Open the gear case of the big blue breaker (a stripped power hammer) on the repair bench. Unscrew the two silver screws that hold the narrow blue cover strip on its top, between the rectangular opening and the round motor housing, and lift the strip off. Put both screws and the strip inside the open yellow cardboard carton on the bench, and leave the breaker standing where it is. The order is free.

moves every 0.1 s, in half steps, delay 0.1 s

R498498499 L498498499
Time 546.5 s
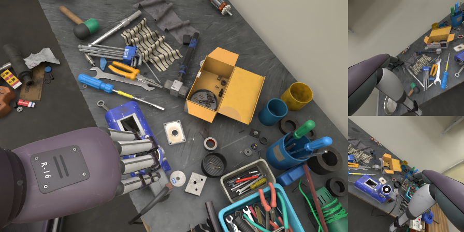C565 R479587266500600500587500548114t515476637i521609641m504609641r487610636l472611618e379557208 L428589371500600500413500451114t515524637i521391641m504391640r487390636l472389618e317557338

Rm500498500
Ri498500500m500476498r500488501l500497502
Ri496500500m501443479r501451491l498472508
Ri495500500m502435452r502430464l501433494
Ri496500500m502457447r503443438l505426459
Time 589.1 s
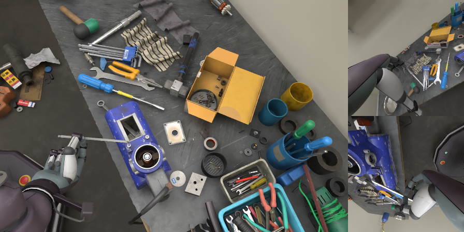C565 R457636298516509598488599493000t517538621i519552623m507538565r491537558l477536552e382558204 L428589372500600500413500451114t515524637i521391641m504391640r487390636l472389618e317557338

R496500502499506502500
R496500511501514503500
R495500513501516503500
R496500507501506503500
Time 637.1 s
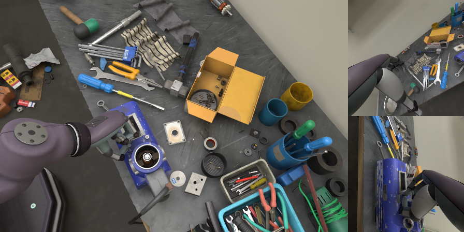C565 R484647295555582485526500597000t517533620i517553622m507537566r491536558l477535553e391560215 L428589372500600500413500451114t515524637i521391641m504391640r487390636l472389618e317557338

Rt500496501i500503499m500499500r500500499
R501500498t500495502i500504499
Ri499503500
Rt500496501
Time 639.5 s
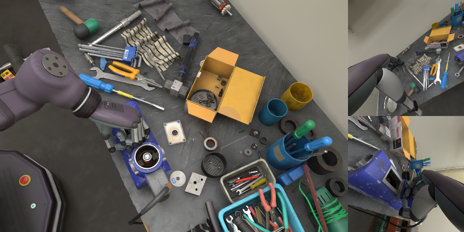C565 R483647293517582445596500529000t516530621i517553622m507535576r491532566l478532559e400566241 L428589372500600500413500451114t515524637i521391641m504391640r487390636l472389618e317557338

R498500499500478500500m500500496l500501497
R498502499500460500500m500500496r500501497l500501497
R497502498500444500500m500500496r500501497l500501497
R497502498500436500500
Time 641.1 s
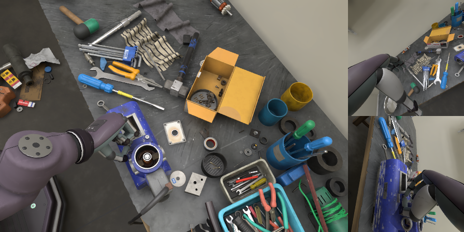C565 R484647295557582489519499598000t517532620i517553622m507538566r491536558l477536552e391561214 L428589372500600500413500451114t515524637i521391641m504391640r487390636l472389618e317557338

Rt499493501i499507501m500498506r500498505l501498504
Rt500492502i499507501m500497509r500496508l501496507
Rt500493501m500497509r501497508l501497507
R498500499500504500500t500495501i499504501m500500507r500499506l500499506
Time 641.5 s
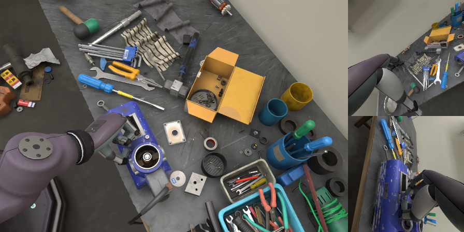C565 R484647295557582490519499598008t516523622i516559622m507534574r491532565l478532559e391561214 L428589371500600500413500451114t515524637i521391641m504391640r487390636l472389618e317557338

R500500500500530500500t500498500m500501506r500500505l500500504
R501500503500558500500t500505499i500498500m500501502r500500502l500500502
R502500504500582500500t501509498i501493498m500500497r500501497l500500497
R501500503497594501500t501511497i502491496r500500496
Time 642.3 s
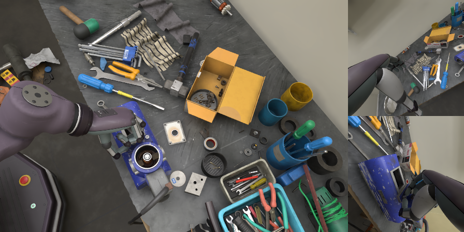C565 R484647293536582456578500562002t516529620i517556621m507535577r491532568l478532561e396562227 L428589372500600500413500451114t515524637i521391641m504391640r487390636l472389618e317557338

R496500500498568499500t501503500i501495499m500501500r500501499l500500499
R496500500498540499500t501508498i502491497m500500496r500500496l500500497
R497502498t501509497i502490495r500500496
Rt501507498i501493497m500500496r500500496l500500497
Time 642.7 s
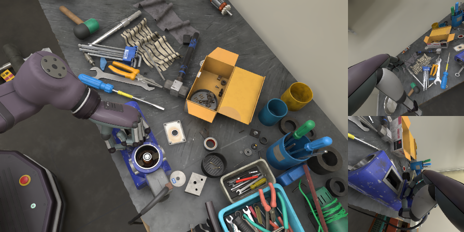C565 R483647293518582446595500531000t516530621i517554621m507535576r491532567l478532560e400566239 L428589372500600500413500451114t515524637i521391641m504391640r487390636l472389618e317557338

Rm500500496r500501496l500501497
Ri501493497m500500496l500501497
Rt501507497i501492497m500500496r500501497l500501497
Rt501508497i501491497m500500496r500501497l500501497
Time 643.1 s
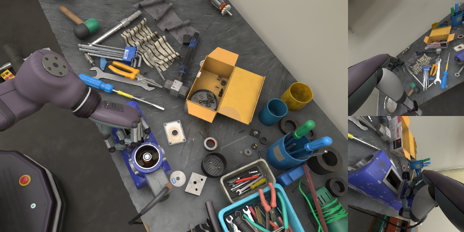C565 R483647293517582445596500530000t516530621i517553621m507535570r491533562l478533556e400567240 L428589372500600500413500451114t515524637i521391641m504391640r487390636l472389618e317557338

hold
R499500497m500501498r500501497l499501498
hold
Rm500502498r500502498l499501499
R499500497500488500500
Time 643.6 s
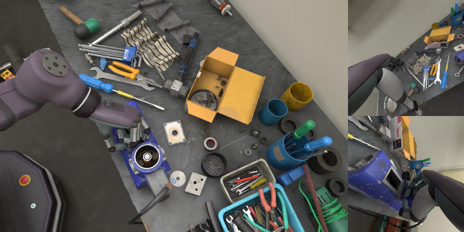C565 R483647293517582445596500530000t516530621i517553622m507536567r491535558l477535553e400567240 L428589372500600500413500451114t515524637i521391641m504391640r487390636l472389618e317557338

R498500496500470500500
R498500496500452500500
R496500495500440500500
R498502496500436500500
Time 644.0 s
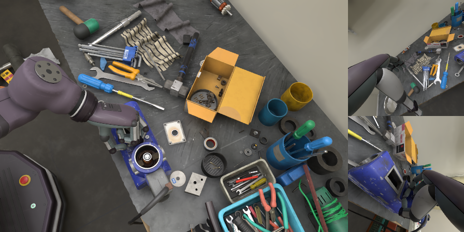C565 R483647293526582449590500544000t517530621i517553622m507537566r491536558l477535552e399565237 L428589372500600500413500451114t515524637i521391641m504391640r487390636l472389618e317557338

R496502495500434500500
R498502496500434500500
R499502495500432500500
R499502495500432500500
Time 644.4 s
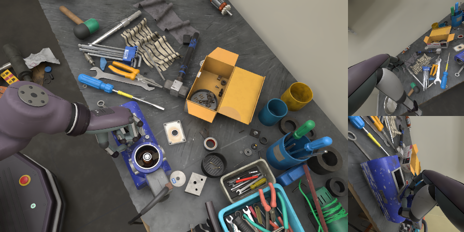C565 R483646294542582461569500573000t518531621i517553623m507537566r491536558l477535552e395562226 L428589372500600500413500451114t515524637i521391641m504391640r487390636l472389618e317557338

R499502495500432500500t499508498i502490494m500501500l500501499
R497502494500434500500i502491495
R497502494500434500500
R497502494502444501500t500503499i501495498
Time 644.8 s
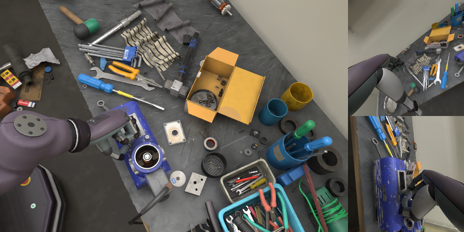C565 R484647295554581480534500594000t517532620i517552622m507538566r491536558l477536552e392561216 L428589372500600500413500451114t515524637i521391641m504391640r487390636l472389618e317557338

Rt500500499i499500500m500499500l500499501
Rt500497500i500502500
R498502496500492500500t500495501i500504500
R498500499t499495501i499504500
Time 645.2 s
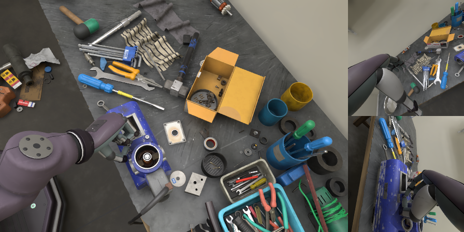C565 R484647295556582489520499598000t517531620i517553622m507537566r491536558l477535552e391561214 L428589372500600500413500451114t515524637i521391641m504391640r487390636l472389618e317557338

hold
R498500499i499503501
Rt501497500
R500500500500516500500i500503501
R502500501500546500500i499503501
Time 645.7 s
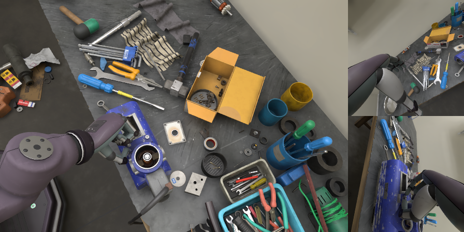C565 R484647295557582490519499598005t516526620i517556621m507537566r491536558l477535552e391561214 L428589372500600500413500451114t515524637i521391641m504391640r487390636l472389618e317557338

R501500503500572500500t500501500
R501498503500590500500i499502502
R501498503500596500500
R502498501498598499500t500501500
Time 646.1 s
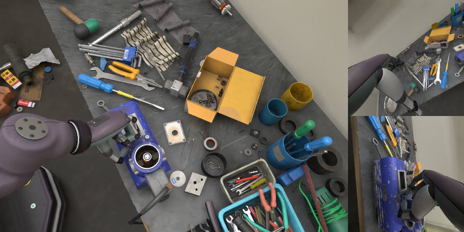C565 R484647294550582474547499588006t517526620i516557621m507537566r491536558l477535552e393561218 L428589372500600500413500451114t515524637i521391641m504391640r487390636l472389618e317557338

R500500500498598499500
R500500500498600499500
R497500501497584501500t500504501i500497501m500498514r500496512l501497510
R496500500497554501500i500496501
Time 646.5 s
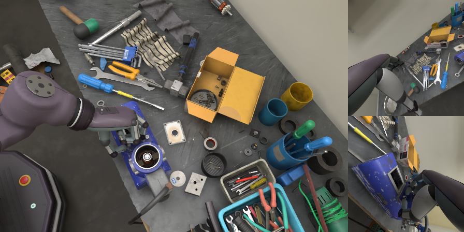C565 R484647293530583452586499552005t517527620i516558622m507537566r491536558l477535552e398564232 L428589372500600500413500451114t515524637i521391641m504391640r487390636l472389618e317557338

Rt500499501
Rt500500499i500499499
R499502497t501504498i501495497m500501498r500500498l500500498
Rt501509497i502492496m500500496r500500496l500500497
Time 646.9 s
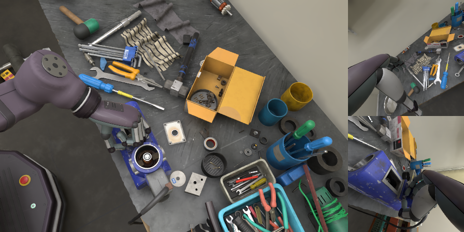C565 R483647293517582446595500530002t516528621i516556623m507535579r491532570l478532562e400567240 L428589372500600500413500451114t515524637i521391641m504391640r487390636l472389618e317557338

Rt501508498i502492497m500500496l500500497
Rt501508498i501493497m500500496r500501496l500501497
Rm500500496r500501496l500501497
Rt501509497m500500496l500501497
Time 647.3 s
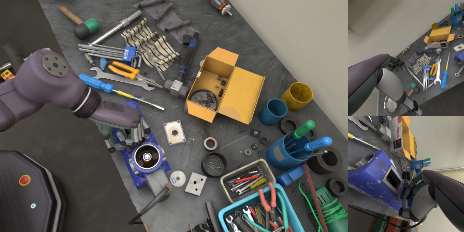C565 R483647293517582445595500530000t516530621i517554622m507535574r491533565l478532559e400567240 L428589372500600500413500451114t515524637i521391641m504391640r487390636l472389618e317557338

R499502497500490500500m500500496r500501497l500501497
R499502497500470500500m500500496r500501497l500501497
R498502496501452498500m500501497r500501497l500501497
R498500496501440498500m500501498r500501497
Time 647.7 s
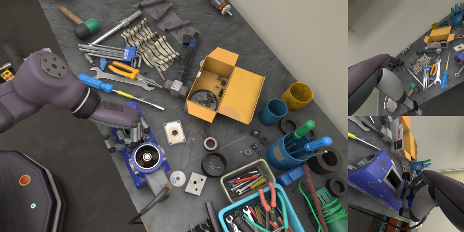C565 R483647293519582446594500534000t516531621i517554622m507535569r491534561l478534555e400566239 L428589372500600500413500451114t515524637i521391641m504391640r487390636l472389618e317557338

R498502496501436498500m500502498r500502498l499501498
R498502496500434500500t500508498
R498502496500434500500
R499502495500434500500
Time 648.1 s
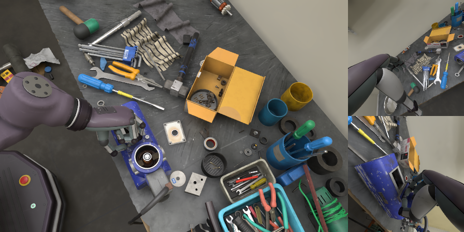C565 R483647294536582456578500563000t518531620i517554622m507537566r491536558l477535552e396563228 L428589372500600500413500451114t515524637i521391641m504391640r487390636l472389618e317557338

R499502495500434500500
R499500495500432500500t500506498i501492496
R499502495500432500500
R499502495500432500500
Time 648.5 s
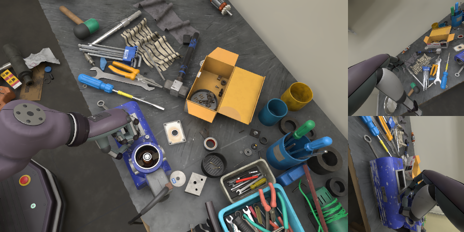C565 R484647294550582471551500586000t517533620i517553622m507537566r491536558l477535552e393561219 L428589372500600500413500451114t515524637i521391641m504391640r487390636l472389618e317557338

R499502495500444500500t500504499i500496498
Rt500501500i500501500
R499500497500482500500t500498500i500502500
Rt499495502i499504500
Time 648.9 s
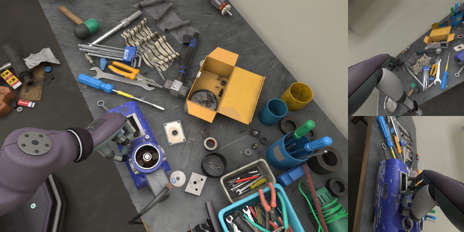C565 R484647295556582488522500598000t517533620i517553622m507537566r491536558l477535552e391561214 L428589372500600500413500451114t515524637i521391641m504391640r487390636l472389618e317557338

R498500499
Rt500496501
Ri500502500
Rt501497500
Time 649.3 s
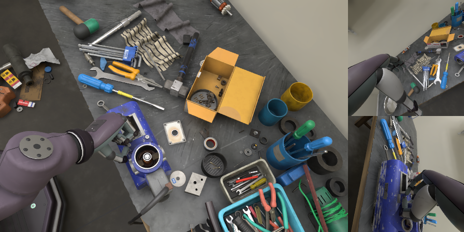C565 R484647295557582489519500598003t516529620i517557621m507537566r491536558l477535552e391561214 L428589372500600500413500451114t515524637i521391641m504391640r487390636l472389618e317557338

R501500498500516500500
R502500501500544500500i500501501
R501500503500572500500t501498501
R501500503500590500500i499501501
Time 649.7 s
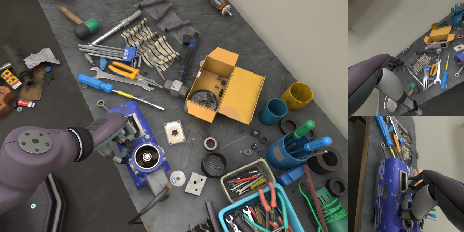C565 R484647294553582480536500593005t516528620i517557621m507537566r491536558l477535552e392561216 L428589371500600500413500451114t515524637i521391641m504391640r487390636l472389618e317557338

R501500503500596500500
R499500502500598500500i499501502
R500498500498598499500t500501500
R500500500498600499500i499502502
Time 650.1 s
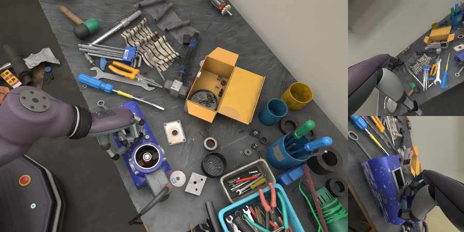C565 R484647294538583459574499568006t517527621i516557621m507537566r491536558l477535552e395562225 L428589372500600500413500451114t515524637i521391641m504391640r487390636l472389618e317557338

R498500499498584499500t500504501i500497502m499498514r500496513l501496511
R498500499498554499500t500504501i500496501
Rt500499501i500501501
R498502496t500502499i500498499m500500502r500500501l500501501
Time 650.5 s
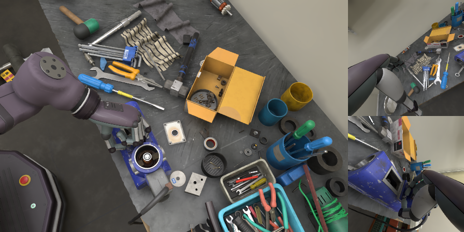C565 R483647293518582446595499532001t517529622i516556623m506535578r491532569l478531562e400566239 L428589372500600500413500451114t515524637i521391641m504391640r487390636l472389618e317557338

Rt500506498i501494497m500500497r500500496l500501497
Rt501509497i502491496m500500496
Rm500500496r500500496l500501497
Rt501508497i501493497m500500496r500501496l500501497
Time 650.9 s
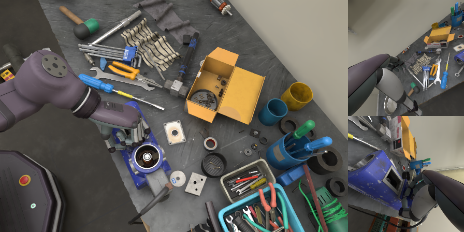C565 R483647293517582446595499530000t517530621i517554621m506535575r491532566l478532559e400567240 L428589372500600500413500451114t515524637i521391641m504391640r487390636l472389618e317557338

R498500499500490500500m500500496l500501497
R498500499500470500500m500500496r500501497l500501497
R499500497500452500500m500500496r500501497l500501497
R498500496500440500500
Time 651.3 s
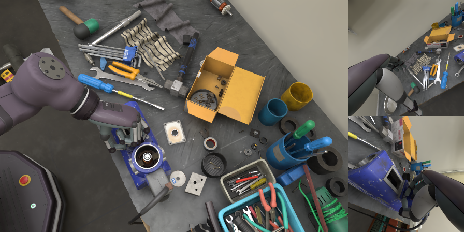C565 R483647293521582447593500537000t517531621i517554622m506535570r491534562l478534555e400566238 L428589372500600500413500451114t515524637i521391641m504391640r487390636l472389618e317557338

R498502496500436500500t500508497m500501497r500501497l500501497
R498502496500434500500
R498502496500434500500
R499502495500432500500m500502499r500502499l499501500
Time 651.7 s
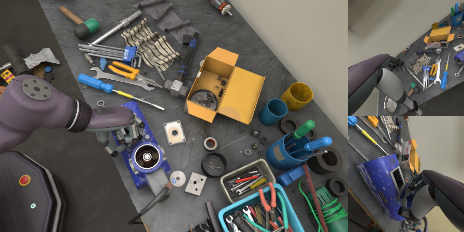C565 R483647294538582457575500566000t518531620i517554622m506535567r491535559l478535552e396563229 L428589372500600500413500451114t515524637i521391641m504391640r487390636l472389618e317557338

R499502495500432500500
R499502495500434500500
R499502495500434500500t500506499i501493497
R499502495500434500500t500507499
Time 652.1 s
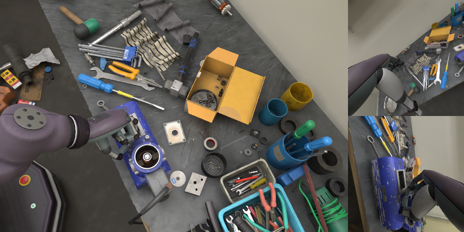C565 R484647294552582475543500590000t517533620i517553622m506537566r491537558l477536552e392561218 L428589372500600500413500451114t515524637i521391641m504391640r487390636l472389618e317557338

R499502495502444501500t500503499i501496498
R498502496502462501500t500500499i500500499
R499502497t500497500i500502500
Rt500495502i500504500
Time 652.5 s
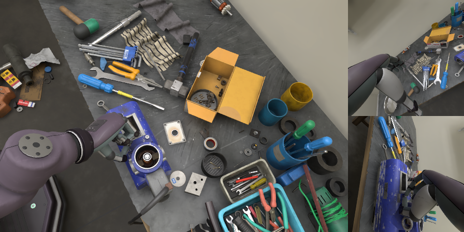C565 R484647294556582489520500598000t517533619i517554621m506537566r491537558l477536552e391561214 L428589372500600500413500451114t515524637i521391641m504391640r487390636l472389618e317557338

hold
Rt500497501
Rt500497501i499502501
hold
R501500498498516499500t500497500i499502501
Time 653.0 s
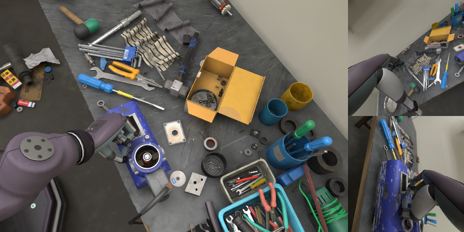C565 R484647295556582490519499598002t516530620i517557621m506537566r491537558l477536552e391561214 L428589372500600500413500451114t515524637i521391641m504391640r487390636l472389618e317557338

R502500501500546500500t501497500
R502500501500572500500t501497500
R501500503500590500500t501498501
R502498501498596499500t500500501i499502502
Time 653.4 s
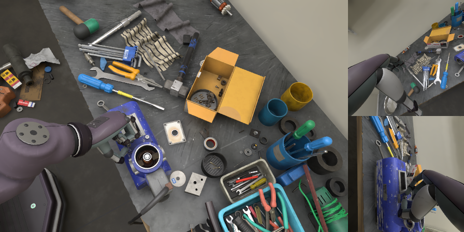C565 R484647294552582477542499591005t517527619i517557620m506537566r491537558l477536552e392561216 L428589372500600500413500451114t515524637i521391641m504391640r487390636l472389618e317557338

R502500501498598499500t500501500
R500500500498598499500
R500500500498600499500
R498500499498584499500t499499502i500497502m500498514r500495512l501496510
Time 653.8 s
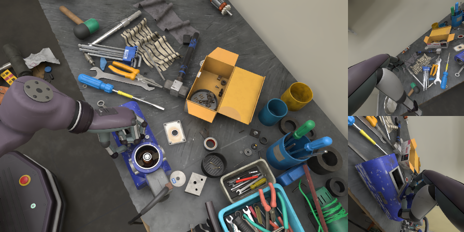C565 R484647293533583454582499557005t517528620i516558621m506537566r491537558l477536552e397563228 L428589372500600500413500451114t515524637i521391641m504391640r487390636l472389618e317557338

R498500499498554499500
Ri500499501
Rt500504499i500498499m500500502r500500502
Rt500508497i501494497m500500497r500501497l500501497
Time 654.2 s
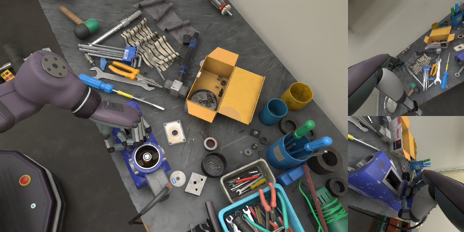C565 R483647293518582446595499530003t516528622i516557622m507535579r491532570l478532562e401567239 L428589372500600500413500451114t515524637i521391641m504391640r487390636l472389618e317557338

Rt501510497i502491496m500500496r500500496
Rm500500496r500500496
Rt501508497m500500496r500501496l500501497
Rm500500496
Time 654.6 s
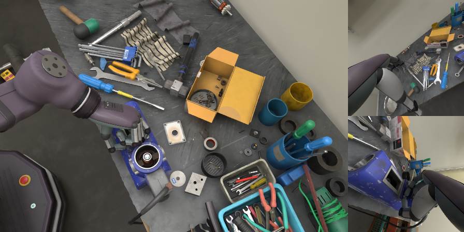C565 R483647293518582446595499530000t516530621i517554621m507535574r491532565l478533559e401567240 L428589372500600500413500451114t515524637i521391641m504391640r487390636l472389618e317557338

Rt501508497m500500496r500501497l500501497
Rm500500496r500501497l500501497
hold
Rm500501497r500501497l500501497
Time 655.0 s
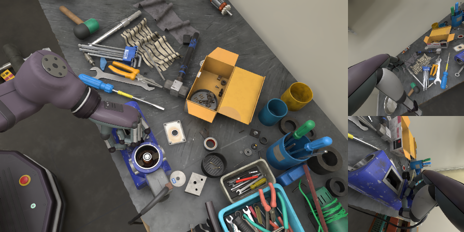C565 R483647293517582446595499530000t516530621i517554621m507535569r491534561l477534555e401567240 L428589372500600500413500451114t515524637i521391641m504391640r487390636l472389618e317557338

hold
R499500497500498500500m500502498r500501498
R499502497500480500500
R499502497500460500500r500502499
R499500497500444500500
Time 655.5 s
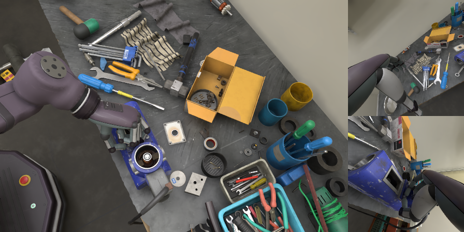C565 R483647293522582447593500537000t517530621i517554621m507537566r491536558l477535552e400566237 L428589372500600500413500451114t515524637i521391641m504391640r487390636l472389618e317557338

R499500497500438500500
R498502496500434500500
R498502496500434500500
R499502495500434500500
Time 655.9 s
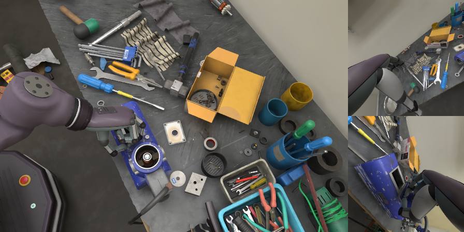C565 R483647294536582456578500563000t518531620i517554621m507537566r491537557l477535552e397563230 L428589372500600500413500451114t515524637i521391641m504391640r487390636l472389618e317557338

R499502495500434500500
R499502495501434498500t499506499i501495498
R500502493501434498500t499502501i500498499m500500501r500499501l500500501
R499502495500434500500m500500503r500498503l500499502
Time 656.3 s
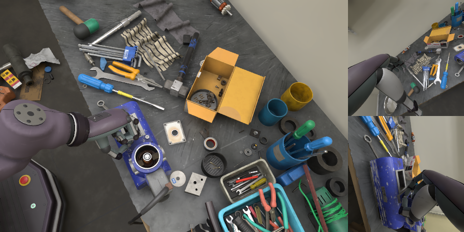C565 R484647294550582471551500586000t517533620i518553621m507537566r491537557l477535552e393561220 L428589372500600500413500451114t515524637i521391641m504391640r487390636l472389618e317557338

R500502493500436500500t500501500m500500502r500499502
R499502495500452500500i500499500m500500499r500501499l500500499
Rt500499500i500501500
Rt500496500i500503500
